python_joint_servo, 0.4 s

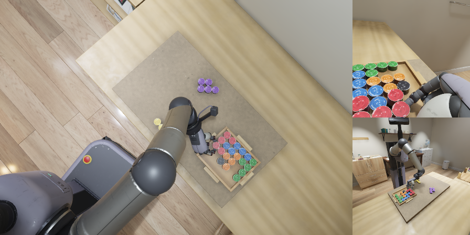R joints 119 10 12 90 111 75 28, 484 -299 53, 35 -52 -78, -83 -56 0, 10, tips 13 23 104, 13 54 105, 6 38 52, -9 37 47. Torso joints 733. Base. Camera 381 -213 998, 11 8 -99, 61 -79 1
arm.servo_j([2.076, 0.172, 0.211, 1.576, 1.945, 1.308, 0.480])
arm.gripper.move(0.010)
arm.move_thumb(0.013, 0.023, 0.104)
arm.move_index(0.013, 0.054, 0.105)
arm.move_middle(0.006, 0.038, 0.052)
arm.move_ring(-0.009, 0.037, 0.047)
torso.move(0.733)
base.move(0.000, 0.000, 0.000)

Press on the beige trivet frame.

arm.servo_j([2.073, 0.185, 0.217, 1.572, 1.948, 1.299, 0.464])
arm.gripper.move(0.000)
arm.move_thumb(0.015, 0.035, 0.101)
arm.move_index(0.014, 0.043, 0.102)
